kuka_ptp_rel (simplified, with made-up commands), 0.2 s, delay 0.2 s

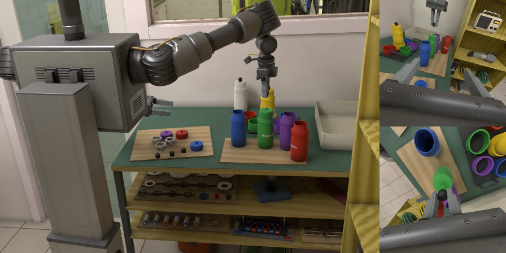R joints 114 51 -133 75 -71 21 -148, 546 -533 254, -1 0 -100, 98 -18 -1, 20. L joints 63 17 -109 113 15 -18 -122, 399 -156 233, 18 -97 -17, -98 -18 0, 96. Torso joints 927. Base. Camera -1025 -658 830, 87 26 -41, 25 -97 -7

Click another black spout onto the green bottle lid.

R: PTP_REL {A1 -2.87, A2 0.24, A3 0.32, A4 -0.20, A5 2.39, A6 -1.16, A7 0.49}
R: GRIP(0.0)
L: PTP_REL {A1 0.01, A2 0.00, A3 0.01, A4 -0.05, A5 -0.02, A6 0.05, A7 0.04}
